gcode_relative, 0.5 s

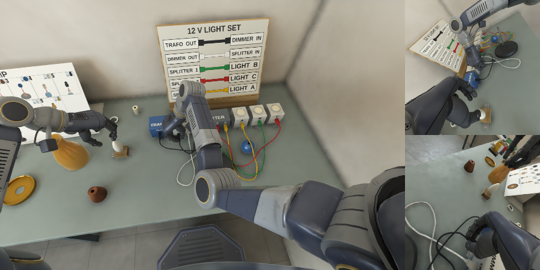R 512 32 63, 1 -21 -98, -4 98 -21, 6, tips 15 35 124, 24 54 125, 7 57 126, -10 42 56, -22 42 51. L 460 263 182, 0 -1 -100, -53 85 -1, 28, tips 15 -26 124, 24 -68 125, 6 -68 125, -10 -40 66, -21 -40 59. Base. Camera 102 -7 690, 54 -8 -84, -14 -99 0

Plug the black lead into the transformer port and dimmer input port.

T1 G91 G1 X13.0 Y3.8 Z-16.8 A0.0 B0.0 C0.0 S0.0
T2 G91 G1 X-4.3 Y8.0 Z1.9 A0.2 B-0.2 C1.8 S27.6
